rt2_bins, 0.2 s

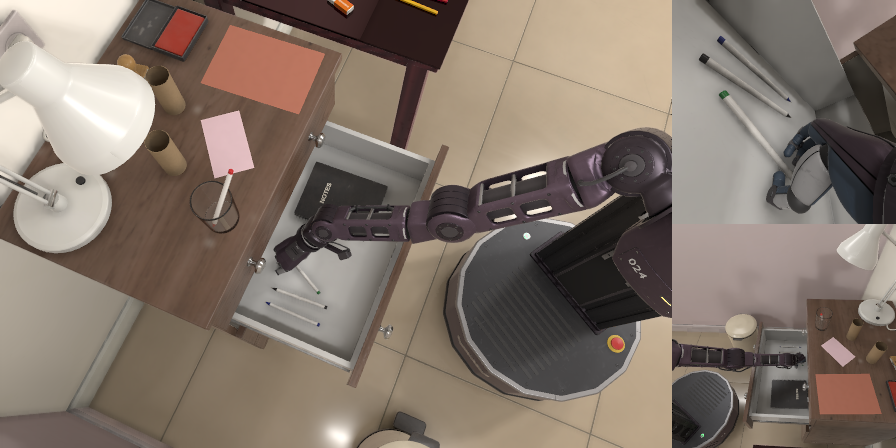R 550 -453 482, 2 -24 -97, 99 10 0, 12, tips 14 22 90, 14 57 91, 6 36 62, -8 33 56, -18 33 49. Camera 618 -151 1657, -17 -26 -95, -83 56 0

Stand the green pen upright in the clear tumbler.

0 128 129 127 128 128 128 240 128 133 128 128 124 128 128 128 128 128 128 128 128 128 128
